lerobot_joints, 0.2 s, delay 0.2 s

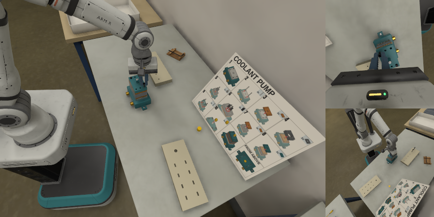R joints -18 18 110 1 51 -74, 515 150 141, 1 1 -100, -100 -4 -1, 9. Torso joints 485. Base. Camera 526 -362 693, 9 56 -83, 100 -8 5
{"j1.pos": -18.1, "j2.pos": 18.4, "j3.pos": 109.7, "j4.pos": 0.5, "j5.pos": 51.3, "j6.pos": -74.3, "grip.pos": 8, "t1.pos": 484.9, "forward.pos": 0.0, "left.pos": 0.0, "turn_left.pos": 0.0}

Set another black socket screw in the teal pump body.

{"j1.pos": -18.2, "j2.pos": 19.1, "j3.pos": 110.5, "j4.pos": 0.5, "j5.pos": 49.8, "j6.pos": -74.3, "grip.pos": 0, "t1.pos": 484.9, "forward.pos": 0.0, "left.pos": 0.0, "turn_left.pos": 0.0}
